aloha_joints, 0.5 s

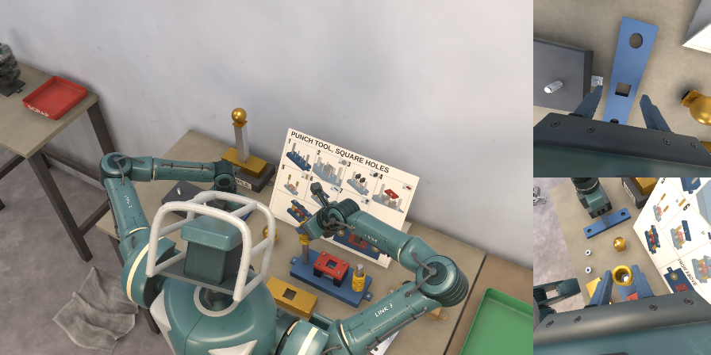R joints 131 37 -120 120 -57 35 -9, 400 -12 210, 15 60 -79, 97 -25 0, 34. L joints 107 58 -119 112 93 -74 51, 420 270 45, 0 1 -100, -2 -100 -1, 66. Torso joints 317. Base. Camera -396 -442 1429, 55 38 -75, 52 -85 -5
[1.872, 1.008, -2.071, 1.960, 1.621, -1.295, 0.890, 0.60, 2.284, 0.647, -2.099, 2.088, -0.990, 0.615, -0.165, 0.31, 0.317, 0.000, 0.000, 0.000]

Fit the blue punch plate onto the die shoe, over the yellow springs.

[1.818, 0.986, -2.113, 1.943, 1.565, -1.215, 0.906, 0.24, 2.283, 0.646, -2.100, 2.087, -0.993, 0.611, -0.164, 0.00, 0.318, 0.000, 0.000, 0.000]
